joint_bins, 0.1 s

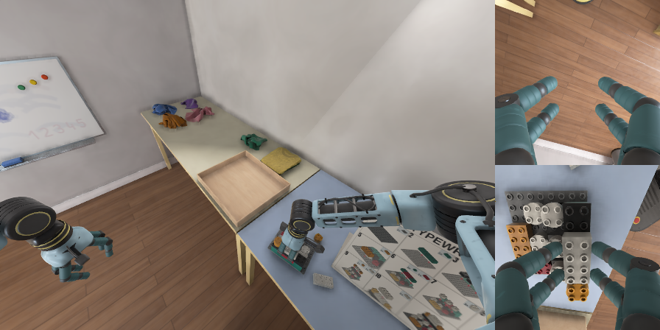R joints 82 41 -120 106 73 -58 -70, 397 -166 88, -1 0 -100, -77 63 1, 30, tips 19 -24 130, 19 23 130, -19 23 131, -19 -24 130. L joints 72 101 -89 124 84 -74 -7, 330 420 221, 0 0 -100, -86 51 -1, 45, tips 18 31 131, 19 -30 131, -19 -31 131, -19 30 131. Torso joints 772. Base. Camera 137 -2 738, 74 -2 -67, -3 -100 0

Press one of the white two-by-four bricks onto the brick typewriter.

130 131 130 130 130 125 135 99 128 125 128 128 130 128 128 131 128 128 126 128 128 128 128 128 128 128 128 103 128 128 128 128 128 128 128 128 128 128 128 128 128 128 128 128
